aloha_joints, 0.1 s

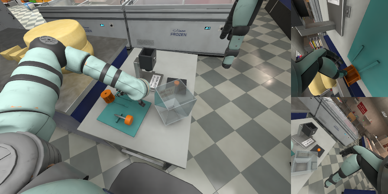R joints 142 55 -80 114 -115 108 -125, 404 -26 384, 0 0 -100, 100 0 0, 81, tips 13 -10 103, 18 89 104, 3 90 105. L joints 94 63 -104 122 106 -143 138, 439 332 62, -31 73 -62, -94 -32 9, 21, tips 12 -23 105, 18 -56 105, 3 -56 105. Torso joints 193. Base. Head 23 43. Camera 166 32 503, 53 28 -80, 38 -92 -7
[1.635, 1.093, -1.811, 2.125, 1.858, -2.489, 2.400, 0.26, 0.012, -0.023, 0.105, 0.018, -0.056, 0.105, 0.003, -0.056, 0.105, 2.479, 0.962, -1.388, 1.986, -2.006, 1.890, -2.180, 1.00, 0.013, -0.010, 0.103, 0.018, 0.089, 0.104, 0.003, 0.090, 0.105, 0.193, 0.000, 0.000, 0.000, 0.393, 0.753]

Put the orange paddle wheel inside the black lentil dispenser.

[1.632, 1.094, -1.813, 2.126, 1.855, -2.482, 2.397, 0.26, 0.013, -0.023, 0.105, 0.018, -0.056, 0.105, 0.003, -0.057, 0.105, 2.480, 0.962, -1.388, 1.985, -2.006, 1.890, -2.181, 1.00, 0.013, -0.010, 0.103, 0.018, 0.089, 0.104, 0.003, 0.090, 0.105, 0.192, 0.000, 0.000, 0.000, 0.393, 0.753]
